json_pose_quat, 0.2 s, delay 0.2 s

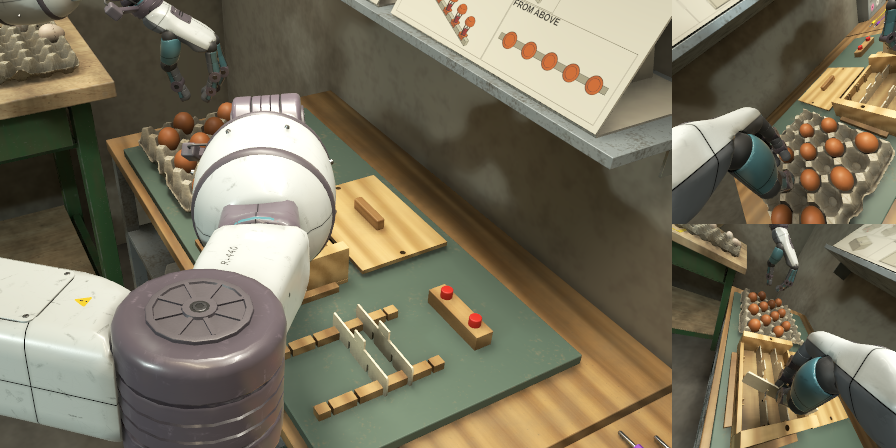R 707 -104 148, 2 3 -100, 59 81 3, 0, tips 21 49 153, 30 66 155, 6 68 154. L 781 292 175, 0 0 -100, -89 46 0, 19, tips 21 -39 153, 29 -78 155, 5 -78 154. Base. Camera 258 -919 801, 47 66 -58, 83 -56 2
{"right": {"position": [0.707, -0.104, 0.148], "rotation": [0.006, 0.309, 0.951, 0.016], "gripper": 0.000, "thumb": [0.021, 0.049, 0.153], "index": [0.030, 0.066, 0.155], "middle": [0.006, 0.068, 0.154]}, "left": {"position": [0.781, 0.292, 0.175], "rotation": [0.001, -0.521, 0.854, 0.000], "gripper": 0.019, "thumb": [0.021, -0.039, 0.153], "index": [0.029, -0.078, 0.155], "middle": [0.005, -0.078, 0.154]}, "base": [0.000, 0.000, 0.000]}

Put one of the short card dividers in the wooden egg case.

{"right": {"position": [0.726, -0.043, 0.148], "rotation": [0.009, 0.165, 0.986, 0.027], "thumb": [0.024, 0.065, 0.148], "index": [0.029, 0.054, 0.150], "middle": [0.007, 0.065, 0.152]}, "left": {"position": [0.781, 0.292, 0.174], "rotation": [0.000, -0.521, 0.854, -0.001], "thumb": [0.021, -0.038, 0.153], "index": [0.029, -0.079, 0.155]}}
